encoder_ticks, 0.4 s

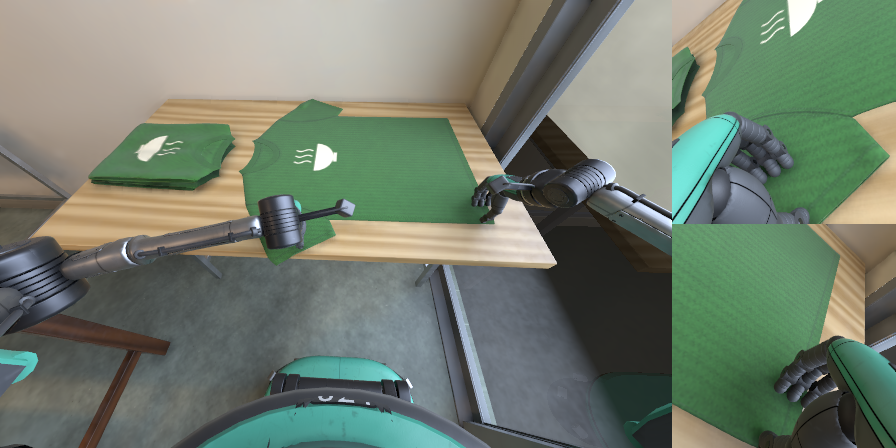R joints 29 70 -32 109 48 -55 36, 522 -343 816, 0 0 -100, 100 0 0, 36, tips 15 21 125, 21 72 126, 4 72 125, -12 72 122, -28 74 109. L joints 57 45 -74 128 21 -99 91, 427 113 816, 0 0 -100, -95 -32 0, 38, tips 15 -20 124, 21 -73 125, 4 -73 125, -12 -72 122, -27 -75 109. Torso joints 221. Base. Head 3 46. Camera 142 4 1261, 58 4 -81, 5 -100 -1
2381,2845,1682,3288,2598,1424,2453,36,15,21,125,21,72,126,4,72,125,-12,72,122,-28,74,109,2693,2558,1209,3507,2286,927,3087,38,15,-20,124,21,-73,125,4,-73,125,-12,-72,122,-27,-75,109,221,0,0,2048,2081,2568

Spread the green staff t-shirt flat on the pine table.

2384,2841,1680,3282,2602,1419,2448,21,15,28,124,21,63,126,4,64,125,-12,64,122,-28,66,109,2692,2557,1207,3504,2284,929,3087,25,15,-26,125,21,-67,125,4,-67,125,-12,-64,122,-27,-67,109,221,0,0,2048,2081,2568
